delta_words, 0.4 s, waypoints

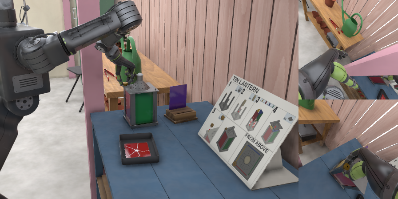R -114 438 1446, 0 100 0, 79 0 61, 22, tips 16 28 124, 24 64 125, 7 64 125, -10 43 56, -22 41 51. L -507 295 1646, 78 46 -42, -26 -37 -89, 96, tips 15 12 123, 21 -106 124, 4 -106 125, -13 -107 122, -28 -104 102. Base. Camera 1427, 0 34 94, 100 0 0

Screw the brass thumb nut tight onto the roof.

R down 1 near 2 ccw 39 open 10t499496500i500505500m500507500r500498506l501498505 L right 1 near 1 tipaway 0 B500500500
